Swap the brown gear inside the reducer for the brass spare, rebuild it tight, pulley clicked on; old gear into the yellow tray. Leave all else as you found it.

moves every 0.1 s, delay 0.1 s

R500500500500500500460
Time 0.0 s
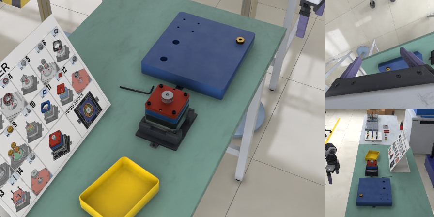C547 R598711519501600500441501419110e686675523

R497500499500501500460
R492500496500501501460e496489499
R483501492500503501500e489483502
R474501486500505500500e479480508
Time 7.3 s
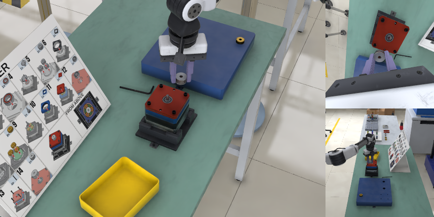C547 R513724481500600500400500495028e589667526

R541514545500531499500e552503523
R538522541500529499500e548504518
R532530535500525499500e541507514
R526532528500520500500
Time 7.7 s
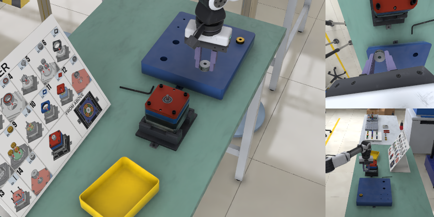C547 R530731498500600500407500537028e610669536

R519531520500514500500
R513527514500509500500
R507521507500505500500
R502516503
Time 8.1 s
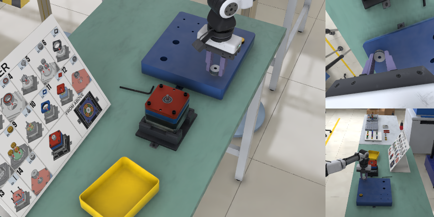C547 R537744506500600500416500554028e621675539

R500510501
R500507500
hold
hold
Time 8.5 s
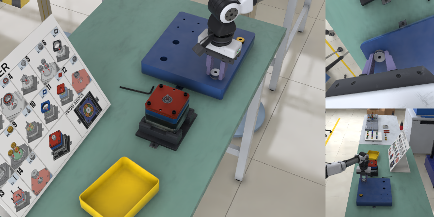C547 R537746506500600500416500554028e621677540

R500502500500500499516
R500501500
R500500500500500500500
hold
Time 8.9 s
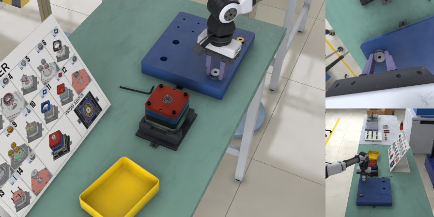C547 R537746506500600500416500554032e621676540

hold
hold
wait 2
R500496500
R500490500500500500473e500492498
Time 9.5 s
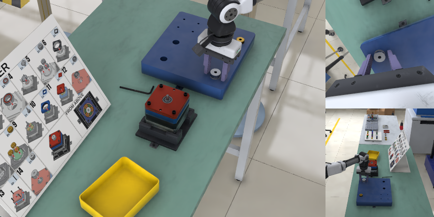C547 R537746506500600500416500554044e621676540

R500479500500499500500e502487497
R499470498e501484496
R495463492500498500500e497483495
R489460485500498500500e488481492
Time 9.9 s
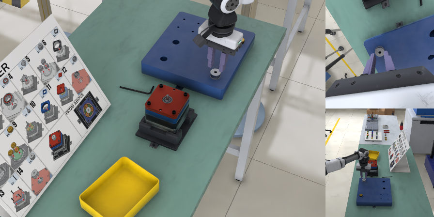C547 R536734505500600500415500553017e621670538

R482465473500497500500e476483490
R476474464500497500500e465487487
R470486456500496500500e457491485
R468495454500496500500e453495482
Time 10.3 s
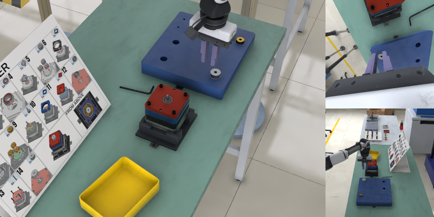C547 R527723492500600500413500549017e608664533

R471499457500496500500e457498482
R476501464500496500500e465500483
R481501473499496500500e474501487
R486503481499497500500
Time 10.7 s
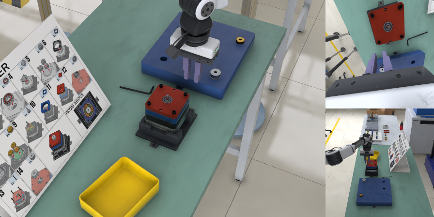C547 R517723478500600500411500545017e595664528

R492509489500497500500
R496516495500497501500
R499517498
R500515500500499500500
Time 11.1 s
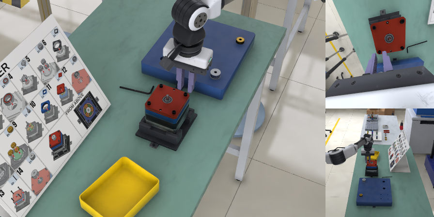C547 R514728473500600500409500541017e589667525

R500511500500499500500
R500507500
hold
R500501500
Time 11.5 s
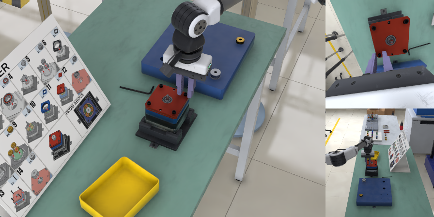C547 R514732473500600500408500540017e589669526

R500501500500500500483
hold
hold
hold
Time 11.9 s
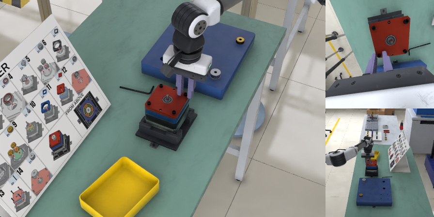C547 R514732473500600500408500540013e589669526

hold
hold
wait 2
R500499500500478500500e500503501
R500499500500456500500
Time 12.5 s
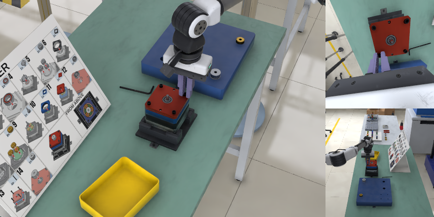C547 R514732473500600500408500540008e589669526

R500499500500446501500e498512503
R500499500500446501500
R500500500501446501500e498511502
R500500500501445500500
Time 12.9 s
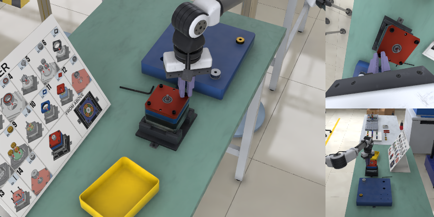C547 R514732473500600500404500473008e588673527

R500500500500445500500e499510502
R500500500500445500500
R500500500500446500500e498509501
R500500500500446500500
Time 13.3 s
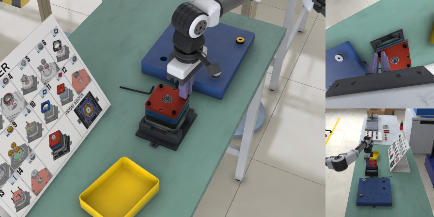C547 R514732473500600500460500408008e587679528

R500500500500445500500e500509502
R500500501500445501500
R500500501500445501500e499509501
R500500501500446500500
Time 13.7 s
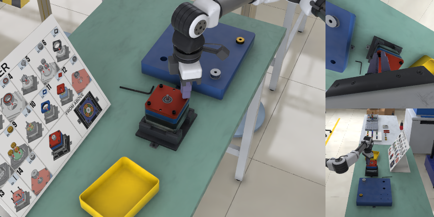C547 R514732473500600500527500404008e586682528

R500500501501446500500e498507500
R500500501501445501500
R500500501500445501500e499505500
R500500501500445501500
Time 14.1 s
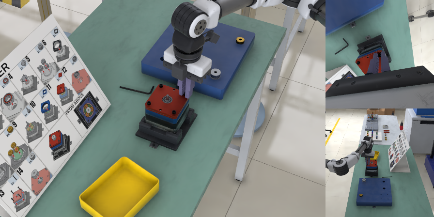C547 R514732473500600500587500451008e586686528

R500500501501446501500e498504499
R500500501501446501500
R500500501501445500500e499505500
R500500501501445500500
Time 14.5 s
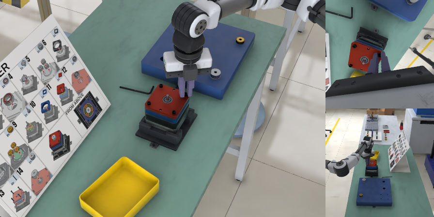C547 R514732473500600500597500526008e585688528

R500500501500445501500e501503501
R500500501500445501500e503492501
R500500501500446501500e504486501
R500500501501446501500
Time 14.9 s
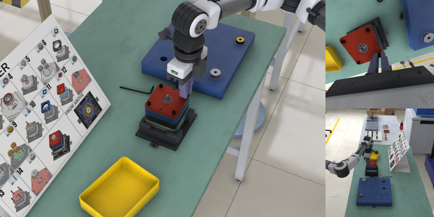C547 R514732473500600499541501591008e586687528

R500500501501445500500e498502499
R500500501501447500510
R500500501500459500508
R500500501500474501500e500501500
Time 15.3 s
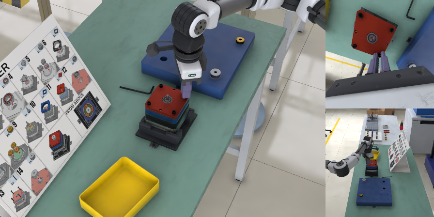C547 R514732473500600500467500595011e585690528

R500500500500487500500
hold
hold
hold
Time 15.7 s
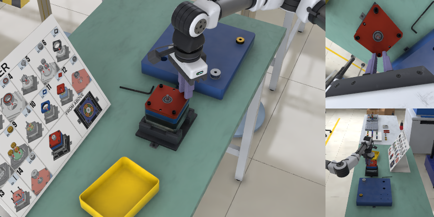C547 R514731473500600500452500588016e585689528

hold
hold
R500500500500523500500
R500500500500545500500e501494500
R500500500500556500500
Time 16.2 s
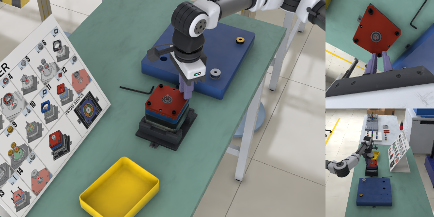C547 R514732473500600500471500596016e585689528

R500500500500556500500e503492501
R500500500500556500500
R500500500500557499500e502491500
R500500499500557499500
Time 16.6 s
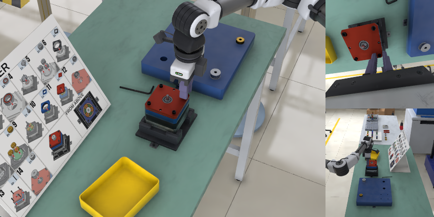C547 R514732473500600500558500582016e586685528

R500500500500557500500e501490499
R500500500500556500500
R500500500500557500500e501491499
R500500500500557500500
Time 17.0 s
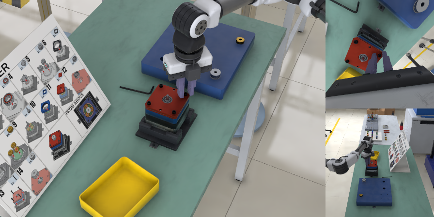C547 R514732473500600500599500514016e586682528

R500499500500557500500e502490499
R500500500499556499500
R500500500499556499500e503487499
R500500500500557500500
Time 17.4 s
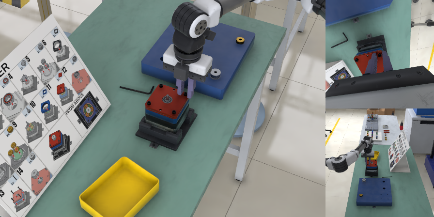C547 R514732473500600500579500438016e587678528

R500499500500557500500
R500500500499557500500e502489498
R500500501499556500500
R500500500500556500500e502486497
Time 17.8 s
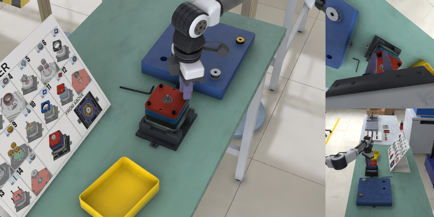C547 R514732473500600500519500402016e588674527

R500500499500557499500
R500500499500557500500e502485496
R500500500499557500500
R500499501499556500500e501500500
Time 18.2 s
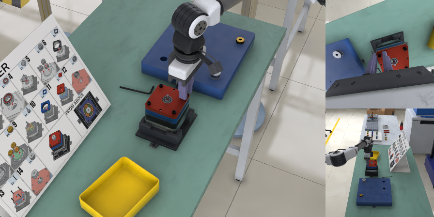C547 R514732473500600500434500425016e589667526

R500500500499556500500
R500501500500557500500e499502500
R500500500500557499500e499503501
R500500500499556499500
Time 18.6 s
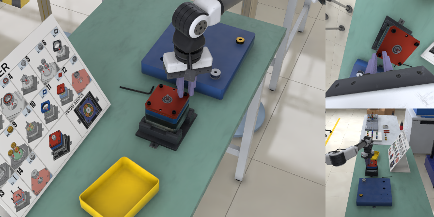C547 R514732473500600500401500486016e589668526

R500500500500554500483
R500499500500542500500e502488496
R500499499500524500500
R500500500500491500500
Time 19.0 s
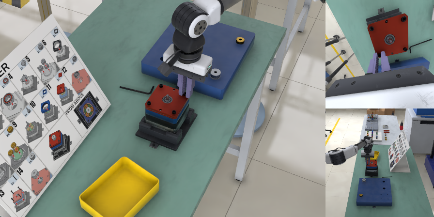C547 R514732473500600500415500552009e589666525

R500500500500461500500e499510504
R500500500500445500500
R500500500500443501500e498514504
R500500500500443501500
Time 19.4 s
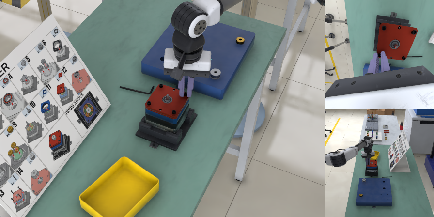C547 R514732473500600500401500489008e588671526

R500500501500443500500e498513503
R500500501500443500500
R500500500500443500500e498511502
R500500500500443501500
